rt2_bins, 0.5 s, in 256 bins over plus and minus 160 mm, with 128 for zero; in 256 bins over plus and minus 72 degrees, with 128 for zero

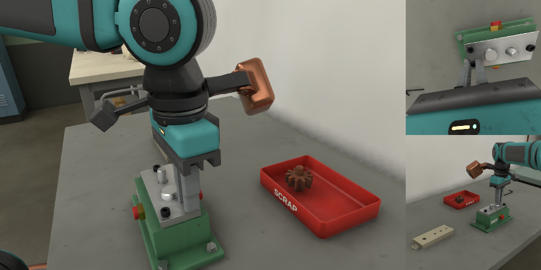R 414 -359 90, 0 1 -100, 11 99 1, 12. Camera 279 -635 323, 47 78 -42, 84 -54 -7

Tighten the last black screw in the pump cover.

0 128 127 128 127 128 21 255
